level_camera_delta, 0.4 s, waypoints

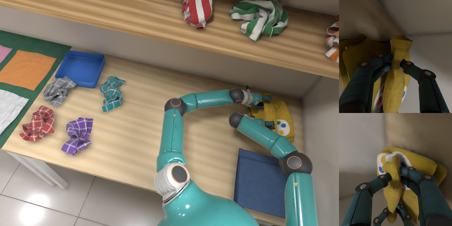R 546 993 552, 85 51 12, -51 86 0, 9, tips 0 -13 144, 12 13 145, -12 13 145. L 559 984 698, 85 49 19, 51 -86 -2, 9, tips 0 14 145, 12 -11 145, -12 -12 146. Base. Camera 1842, 5 84 53, 100 -6 0

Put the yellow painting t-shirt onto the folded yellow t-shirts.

R501493500500500499525t500486503i500512501m500512501 L501493500500500500523t500511500i500488501m500488501 B500500500
